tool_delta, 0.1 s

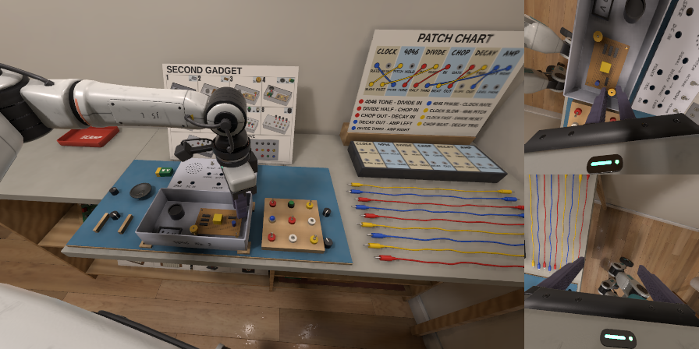R 437 200 22, 0 100 0, 3 0 -100, 128. L -56 411 297, 0 100 0, -38 0 93, 22. Base. Camera 455, 0 70 71, 100 0 0

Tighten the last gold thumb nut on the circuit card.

R500500500 L500500500500500449500 B500500500
